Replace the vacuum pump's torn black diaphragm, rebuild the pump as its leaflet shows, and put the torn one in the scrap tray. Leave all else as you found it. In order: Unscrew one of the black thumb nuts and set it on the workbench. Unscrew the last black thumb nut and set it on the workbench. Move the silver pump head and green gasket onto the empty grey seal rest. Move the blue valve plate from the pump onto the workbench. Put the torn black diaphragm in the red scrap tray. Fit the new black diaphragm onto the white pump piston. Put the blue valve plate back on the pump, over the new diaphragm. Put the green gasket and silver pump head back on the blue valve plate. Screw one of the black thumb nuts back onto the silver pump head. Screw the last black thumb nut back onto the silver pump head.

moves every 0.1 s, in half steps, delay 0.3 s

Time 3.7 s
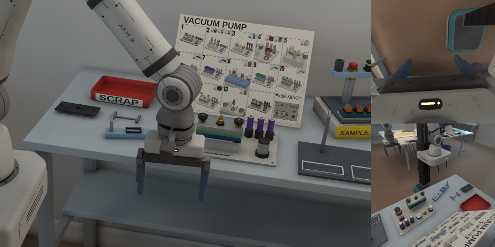C528 R502676505499600501401499512106e435557526

R530500602502590499460
R529500607502594499461
R529500607502594499500
R529500607503594501500
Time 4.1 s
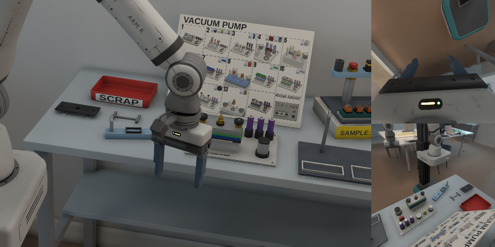C528 R507675522499600500420499560070e436557532

R529500607503594501500
R529498605502594499500
R529500607502592499500
R529500607502592499500
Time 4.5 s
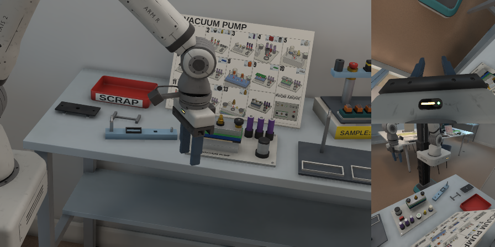C528 R513675544499600500475500597040e440558540

R531500606502594499500
R530498604502594499500
R529498605503594501500
R529500605502594499500
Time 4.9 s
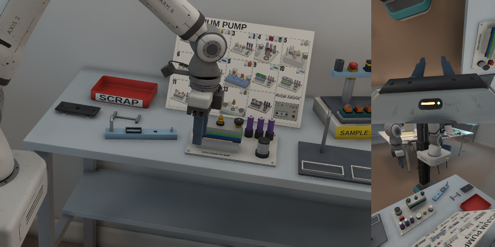C528 R519675566500600500541500591040e445562549

R529500605502594499500
R529500605502592499500
R529500605502592499500
R529500605502594499500
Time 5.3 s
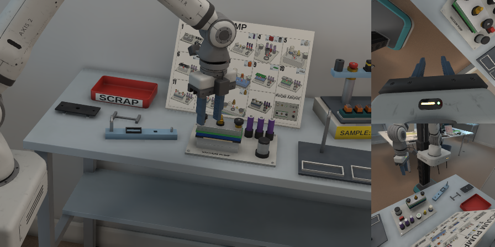C528 R525675588500600500589500545040e451567559

R529498605502594499500
R528500599502588499500
R521504578502572499500
R515510552502554499500
